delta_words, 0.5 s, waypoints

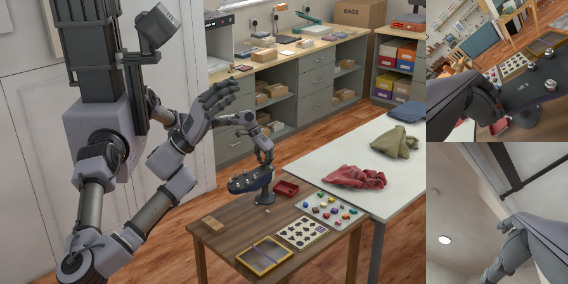R 21 402 975, 95 -9 30, -2 -97 -23, 96, tips 15 -12 123, 26 105 124, 5 106 125, -16 106 122, -40 102 103. L 166 1043 1772, -1 100 0, -73 -1 69, 9, tips 15 -34 124, 21 -58 125, 5 -59 125, -11 -40 60, -27 -38 54. Base. Camera 1232, -3 46 89, 100 7 0

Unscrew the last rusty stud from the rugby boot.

R right 0 tipaway 0i500500500r500500500 L right 2 near 1 ccw 59 tipright 1 close 9t503477491i499513495m500512494r500498496l500499497 B500500500
